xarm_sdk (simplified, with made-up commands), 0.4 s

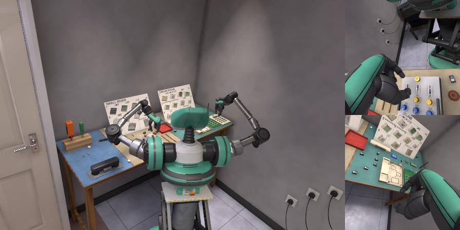R 472 -332 290, 2 2 -100, 98 18 2, 13, tips 15 28 124, 15 67 126, 7 44 74, -10 40 66, -21 39 59. L 443 157 167, 0 0 -100, 46 89 0, 15, tips 15 -26 124, 15 -68 125, 6 -44 74, -9 -40 66, -21 -39 60. Base. Camera -1034 352 1065, 87 -19 -45, -17 -98 8
right.set_servo_cartesian([472.4, -332.0, 290.4, 178.6, -0.6, 100.1])
right.set_gripper_position(113)
right.move_thumb(14.6, 27.7, 124.0)
right.move_index(14.9, 67.2, 125.8)
right.move_middle(6.5, 43.6, 74.2)
right.move_ring(-9.6, 40.1, 65.7)
right.move_little(-21.2, 39.1, 59.3)
left.set_servo_cartesian([442.7, 156.6, 167.3, 180.0, 0.0, 152.6])
left.set_gripper_position(131)
left.move_thumb(14.8, -25.9, 124.3)
left.move_index(15.2, -68.0, 125.1)
left.move_middle(5.8, -43.5, 74.0)
left.move_ring(-9.4, -39.6, 66.4)
left.move_little(-20.9, -39.0, 59.9)
base.move(0.0, 0.0, 0.0)

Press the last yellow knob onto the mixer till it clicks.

right.set_servo_cartesian([472.2, -331.0, 290.9, 178.7, -0.5, 100.1])
right.move_thumb(14.9, 28.2, 124.1)
right.move_index(14.7, 66.9, 125.7)
right.move_middle(6.4, 43.1, 74.4)
right.move_ring(-9.6, 40.1, 65.8)
right.move_little(-20.9, 39.1, 59.3)
left.set_servo_cartesian([442.6, 157.4, 167.3, 180.0, 0.0, 152.6])
left.set_gripper_position(126)
left.move_thumb(15.0, -25.2, 124.3)
left.move_index(15.0, -67.7, 125.0)
left.move_middle(5.7, -43.7, 74.2)
left.move_ring(-9.5, -39.7, 66.4)
left.move_little(-20.7, -38.9, 59.9)
base.move(-33.3, 95.8, -11.4)
